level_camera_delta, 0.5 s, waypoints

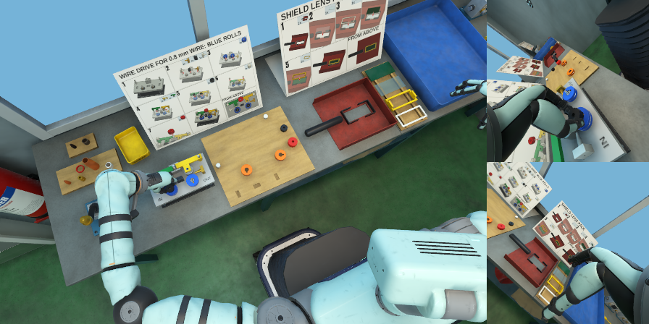R 542 619 333, 0 100 0, -42 0 91, 81, tips 13 -10 103, 18 89 104, 3 89 105. L -228 864 198, 1 100 0, -87 1 -50, 9, tips 21 -24 104, 13 -53 104, 6 -38 53. Base. Camera 966, 0 95 31, 100 0 0

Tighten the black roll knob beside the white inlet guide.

R500500500500500500500 L500500500500500500508t500506500i500494500m500500501 B500500500
